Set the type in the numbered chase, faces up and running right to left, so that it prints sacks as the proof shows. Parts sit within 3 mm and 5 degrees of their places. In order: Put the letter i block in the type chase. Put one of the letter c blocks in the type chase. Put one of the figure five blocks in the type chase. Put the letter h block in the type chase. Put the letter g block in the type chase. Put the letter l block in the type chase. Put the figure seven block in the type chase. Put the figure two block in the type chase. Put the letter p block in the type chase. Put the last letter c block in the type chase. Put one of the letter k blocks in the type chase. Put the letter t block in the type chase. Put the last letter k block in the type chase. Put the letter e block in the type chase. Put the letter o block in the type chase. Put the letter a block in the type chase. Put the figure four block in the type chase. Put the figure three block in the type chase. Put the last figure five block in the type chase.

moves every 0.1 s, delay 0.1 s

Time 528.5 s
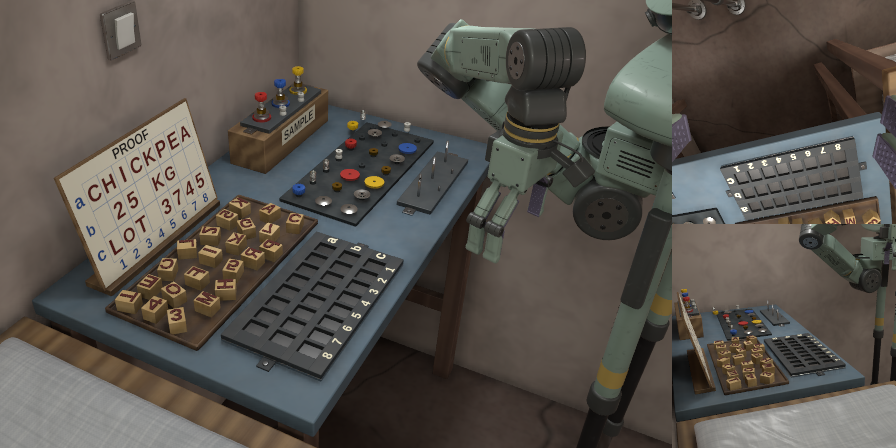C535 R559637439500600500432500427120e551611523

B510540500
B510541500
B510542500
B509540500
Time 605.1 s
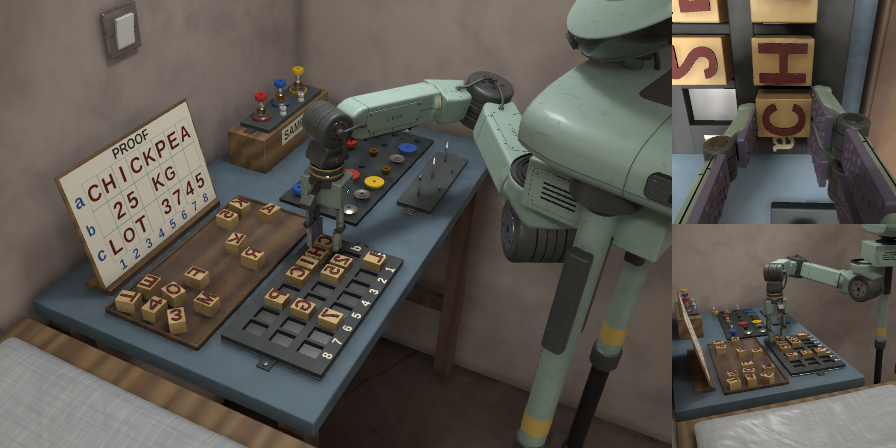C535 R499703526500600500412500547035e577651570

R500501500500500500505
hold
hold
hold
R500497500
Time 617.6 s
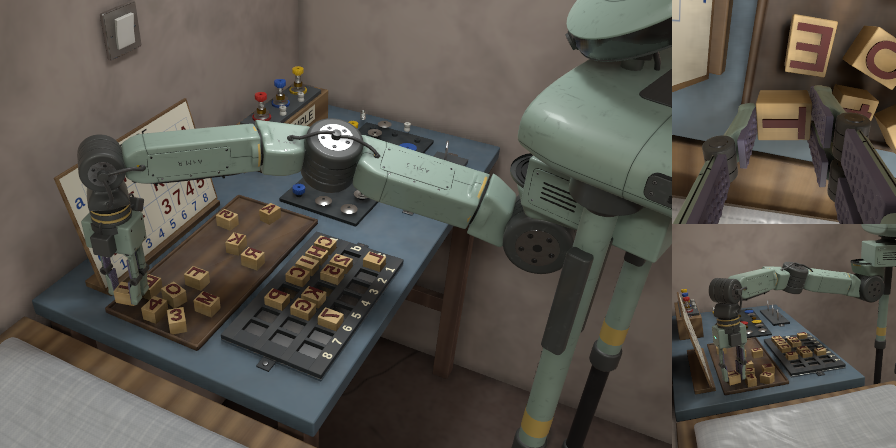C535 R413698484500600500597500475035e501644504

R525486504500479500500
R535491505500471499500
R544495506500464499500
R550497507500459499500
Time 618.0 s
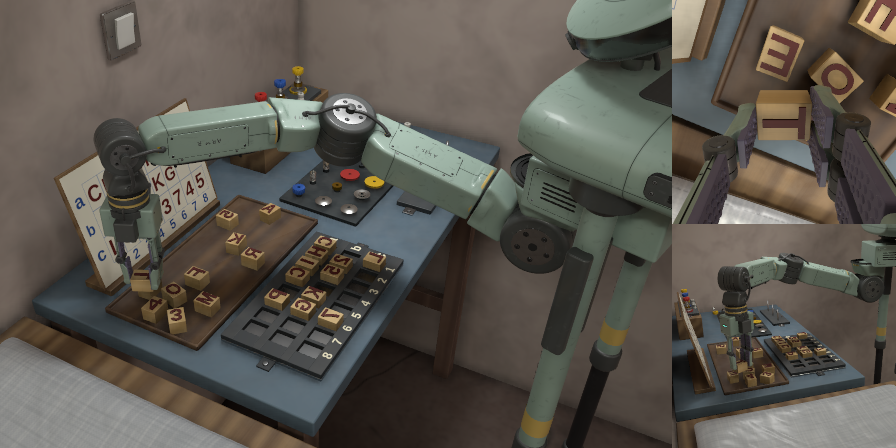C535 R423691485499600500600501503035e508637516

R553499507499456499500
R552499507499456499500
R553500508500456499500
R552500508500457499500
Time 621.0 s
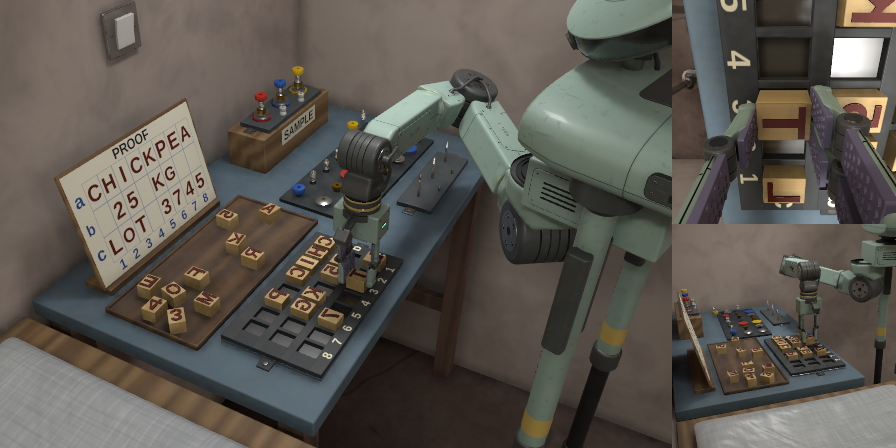C535 R514701497500600500412500547035e568649569

R500506500
R500505500
R500503500500500500510
R500501500500500500505
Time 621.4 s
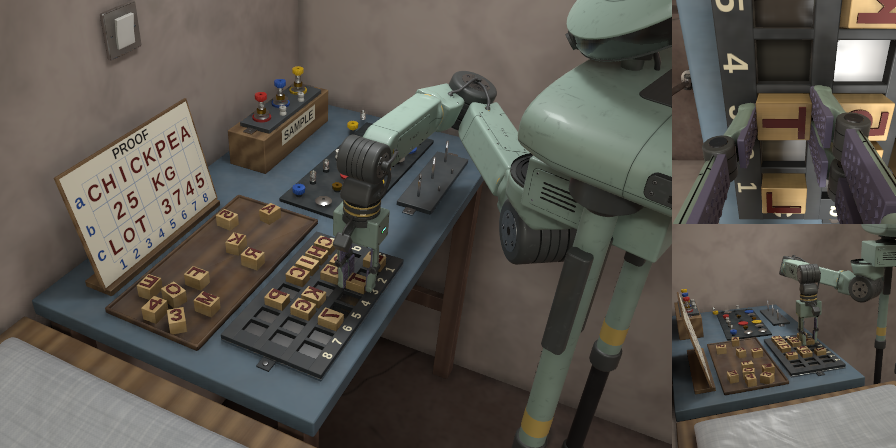C535 R514703497500600500412500547035e568650569

hold
hold
R500499500
R500496500
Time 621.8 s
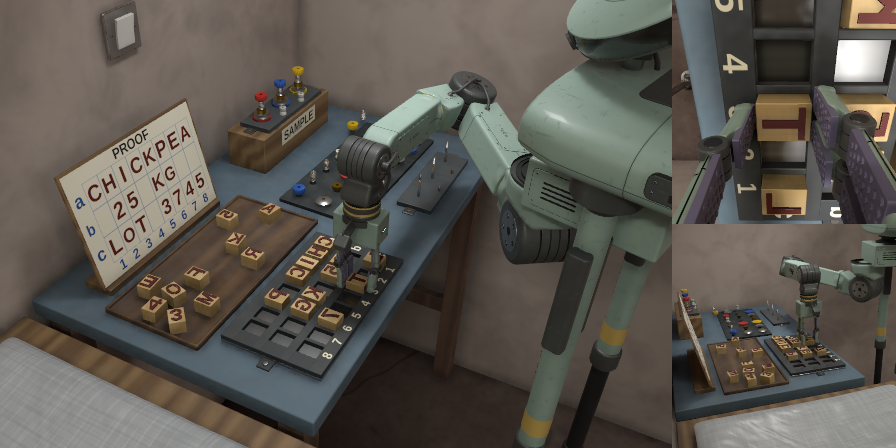C535 R514704497500600500412500547041e568650569

R500493500
R500489500
R499486501500501500500
R493485503500505500500
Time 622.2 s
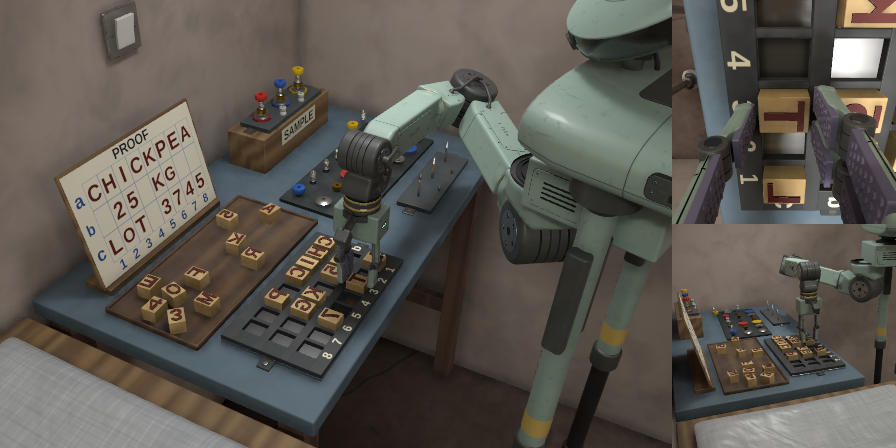C535 R514700497500600500412500547041e568649569

R485485507500510500506
R474489513500518500500
R463492519500526500500
R454496522500532500500
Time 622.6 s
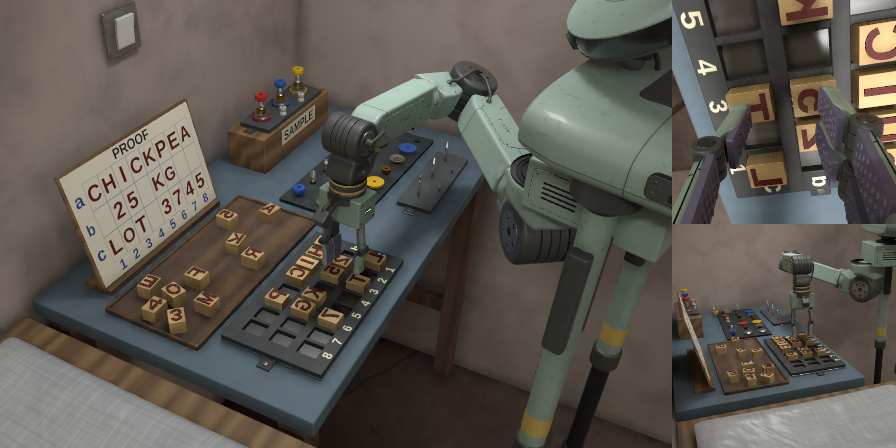C535 R506695501500600500423500563047e567645567

R448498526500537500500
R445500527500539500500
R444500528501540501500
R445501527501539501500e472496488
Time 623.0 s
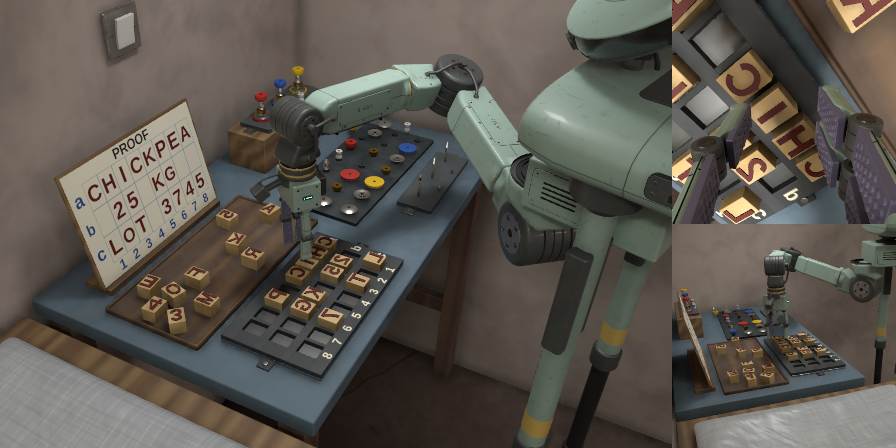C535 R484694512501600499466501594047e559640564

R446501527501538501500
R452502523501534501500
R457503521501530501500
R468506515500523501500
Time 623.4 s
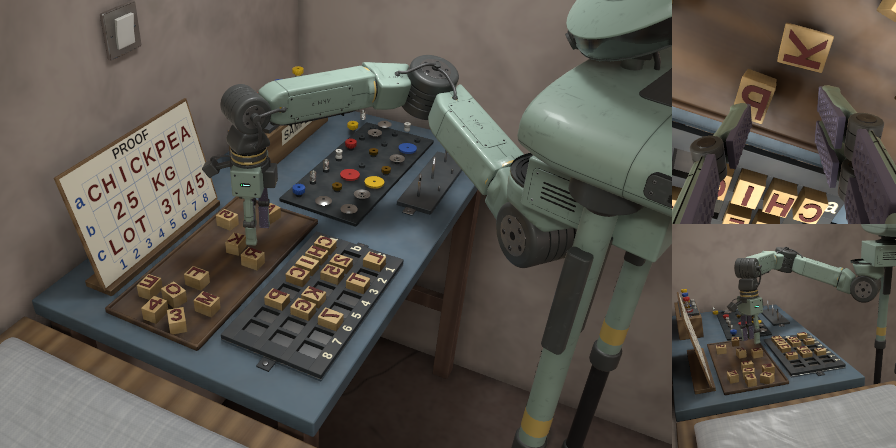C535 R463694523501600500518500598047e547638559

R479508510500515501500
R489505505501507501500
R497502501501502501500
R500500500
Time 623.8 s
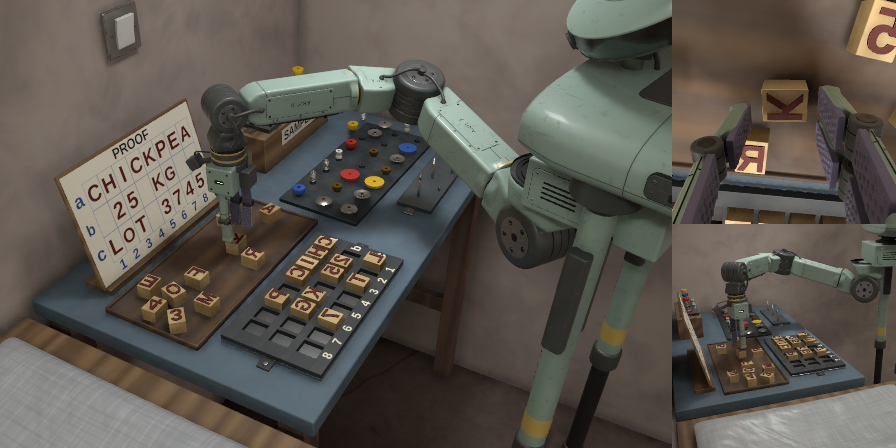C535 R455696527501600500536500593047e541639555

hold
R500501500
R500505500
R500509501
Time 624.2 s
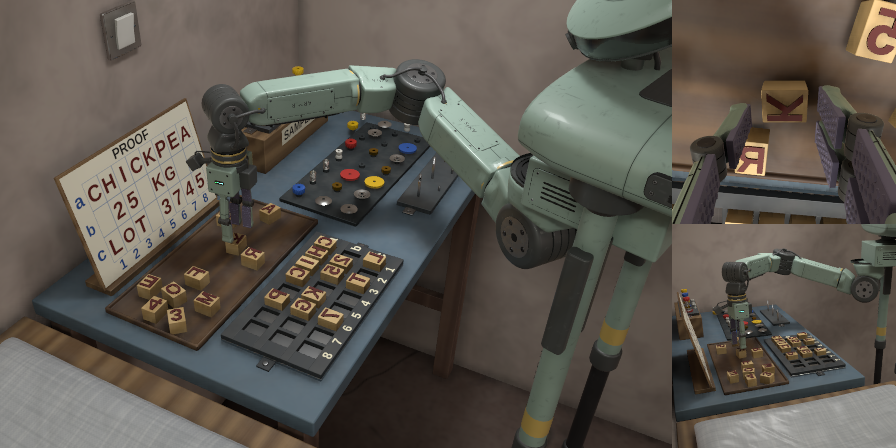C535 R455696527500600500536500593047e541639555

R500513501
R500514501
R500512500
R500508500500500500483
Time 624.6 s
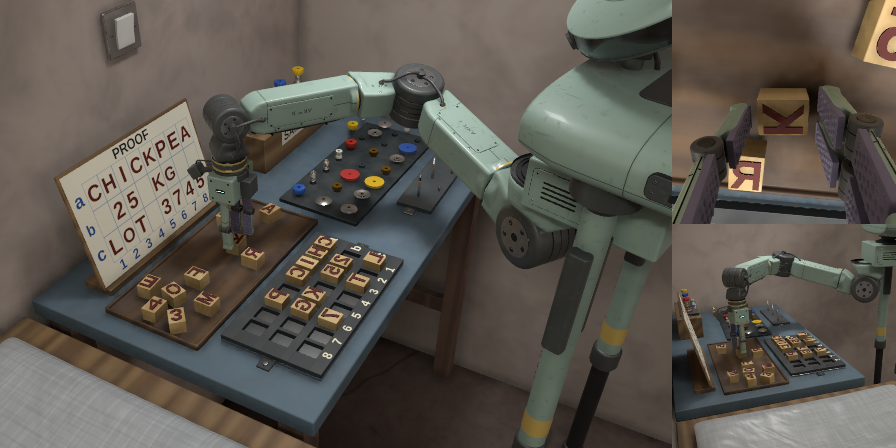C535 R455702527500600500536500593047e541642556

hold
hold
hold
hold
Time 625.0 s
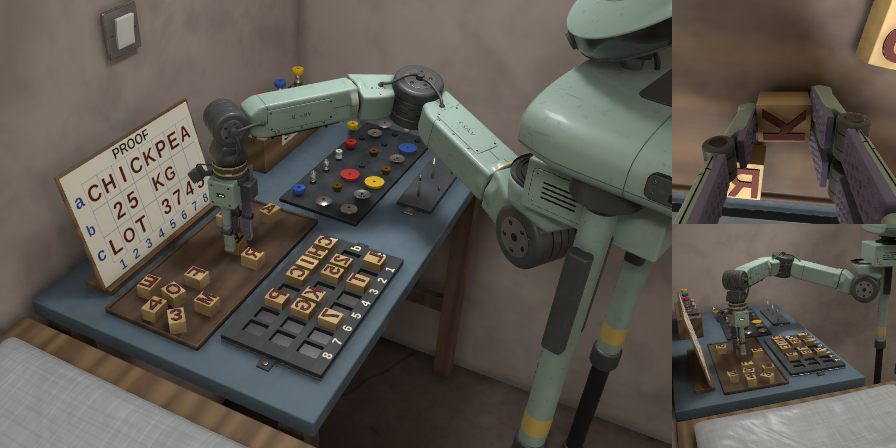C535 R455703527500600500536500593036e541643556

hold
R500499500500500500493
R500495500
R500490500
R500485500
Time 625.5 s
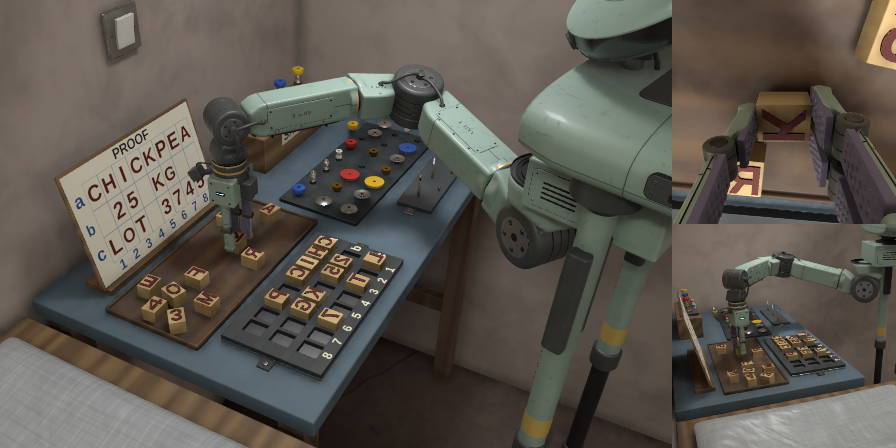C535 R455702527500600500536500593035e541642556

R501483499500499500500
R503481496500495500500
R507481492500490500500
R512486485500482499500
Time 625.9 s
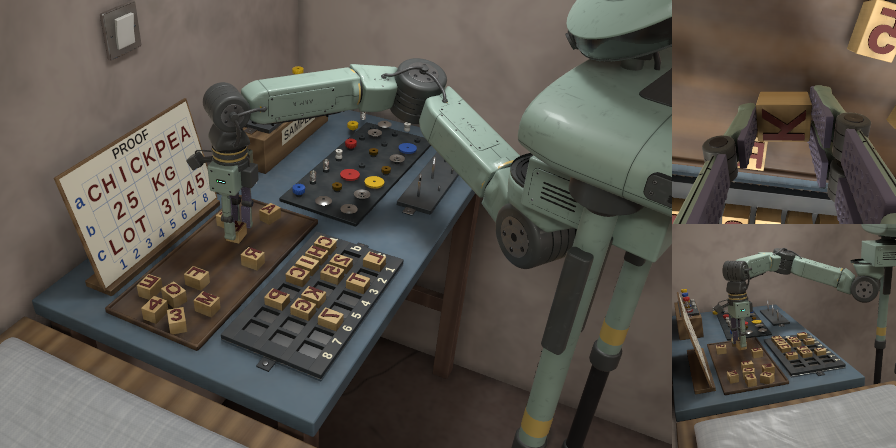C535 R456694526500600500531500595035e541639556

R517491480500474499500
R521495474500467500500
R524497471500464500500
R525499469500462500500
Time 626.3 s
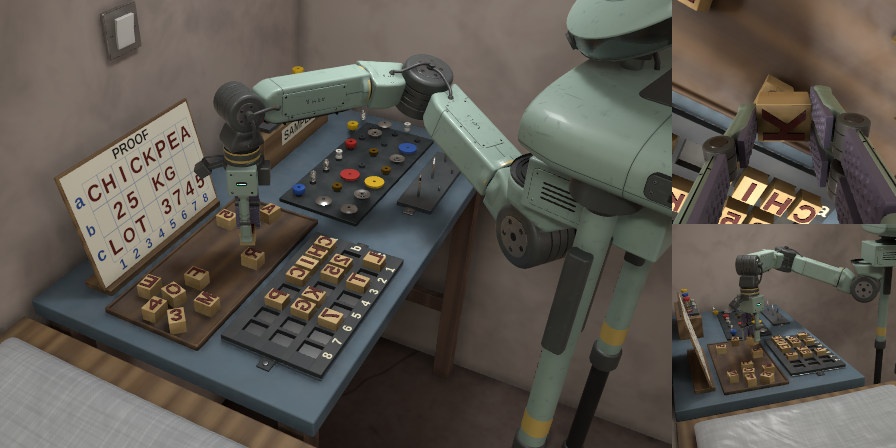C535 R464691517500600501492499600035e544637557

R525500468499461499500
R525501469499461499500
R525502470500462499500
R522503472500466500500e497509501
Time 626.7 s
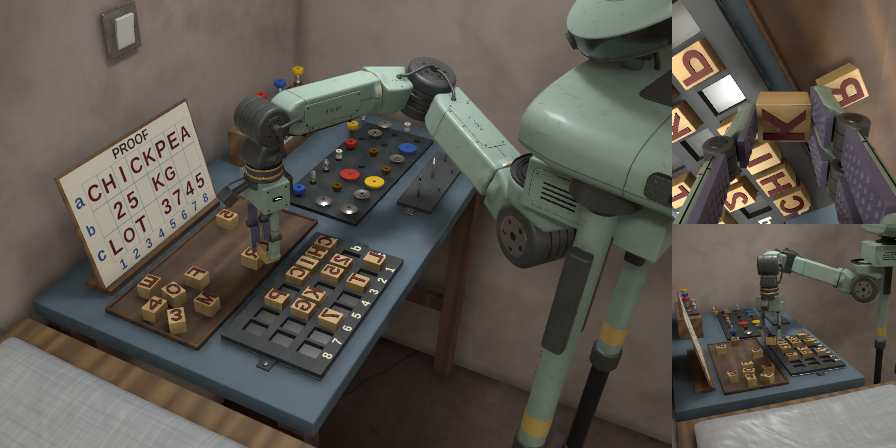C535 R474691503500600500439500579035e545639558

R519505476499471499500e495510500
R514509482499478499500e495513501
R509512489500486500500e497510501
R505515494500492500500
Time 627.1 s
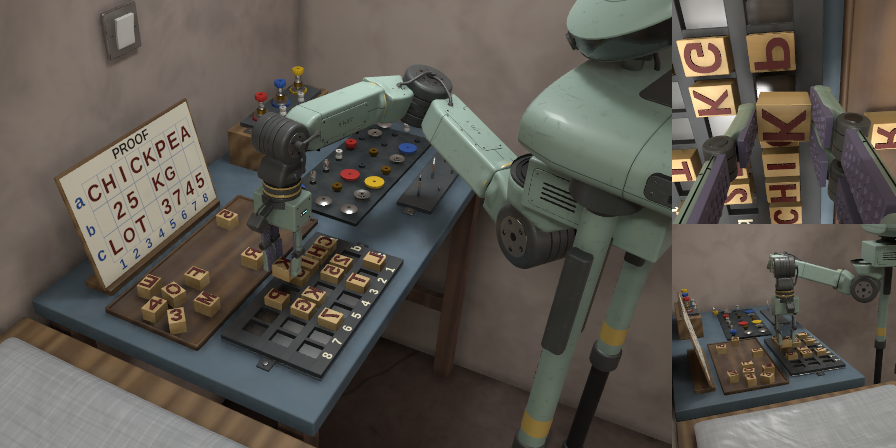C535 R481694494500600500414500551035e544643558

R502515498
R500512500
R499508500
R500504500
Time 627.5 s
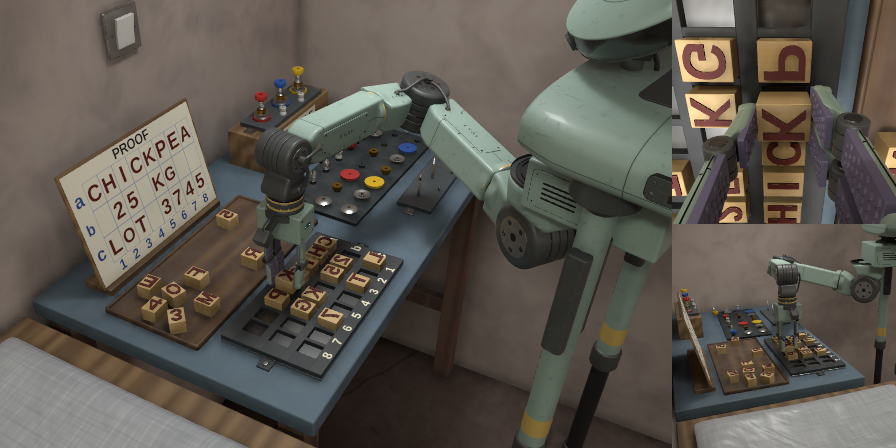C535 R482699493500600500411500547035e543646559

hold
R500500500
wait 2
R500501500
R500502500
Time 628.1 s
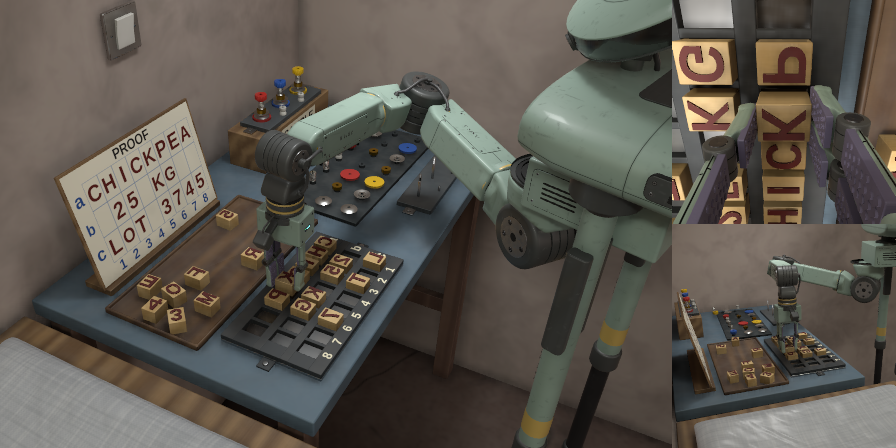C535 R482700493500600500412500547035e543647559

R500504500
R500506500
R500506500
R500506500
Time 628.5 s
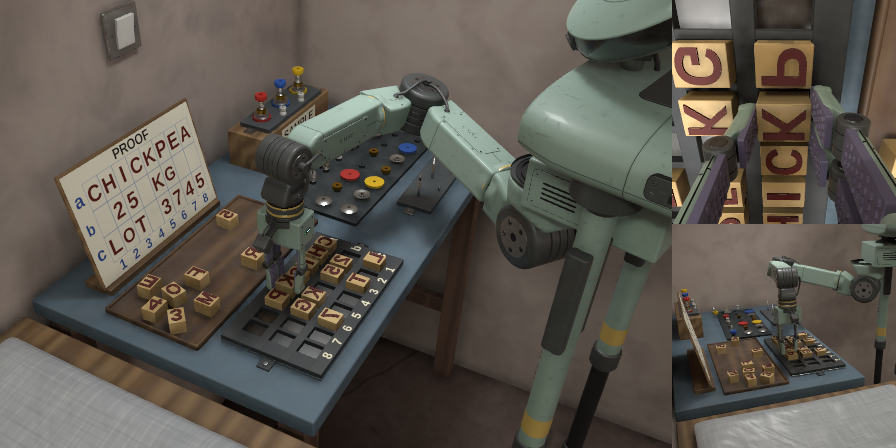C535 R482702493500600500412500547035e543647559

R500504500
R500503500500500500510
R500501500500500500505
hold
